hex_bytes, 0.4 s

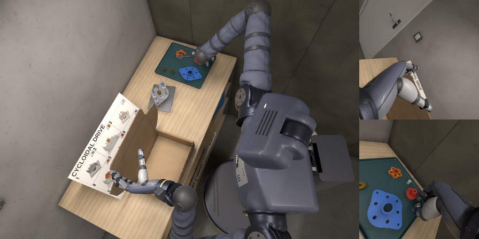R -6 1109 831, 0 100 5, 4 -5 100, 10, tips 16 29 124, 15 65 126, 7 44 74, -10 40 66, -21 39 60. L -254 749 180, -51 5 86, 82 -27 51, 96, tips 15 12 123, 21 -106 124, 4 -106 125, -13 -107 122, -28 -104 102. Base. Camera 1198, -10 91 40, 99 11 0

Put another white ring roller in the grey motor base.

66292D979801802787E44800800800800800800800800800800800800800800800800800800800800800000800800800800800800800800800800800800800800800800800800
